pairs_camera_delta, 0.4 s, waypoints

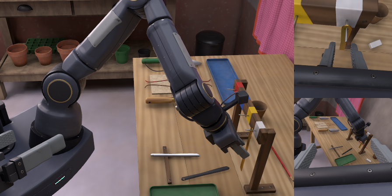R -178 65 491, 54 -31 78, 82 -1 -57, 110. L 251 134 858, 64 59 49, 6 60 -80, 30. Camera 773, 0 -80 -60

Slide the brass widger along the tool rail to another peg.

R: position x=+0 y=+0 z=+0 rotation rx=+0.0 ry=+0.0 rz=+0.0 | L: position x=+6 y=+4 z=+4 rotation rx=+0.0 ry=+0.1 rz=-0.1
